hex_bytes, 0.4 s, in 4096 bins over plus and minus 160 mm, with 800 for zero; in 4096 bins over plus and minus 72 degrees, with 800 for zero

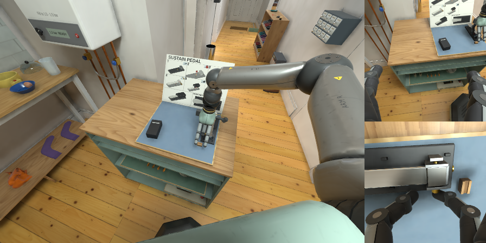R 119 581 453, -4 100 -5, -29 -6 -96, 20, tips 0 -19 145, 23 102 129, 0 18 146, -23 102 129. L -478 232 135, 36 50 79, 88 9 -46, 126, tips 0 76 145, 23 -93 136, 0 -74 147, -23 -93 136. Head -11 48. Camera 628, 0 75 67, 100 0 0

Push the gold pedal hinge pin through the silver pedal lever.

7EC8047F6800800800D908008008008008008008008008008008008007FF80F8227EC8028090008007E78008007EF7F880081A8008007EF7F8800800
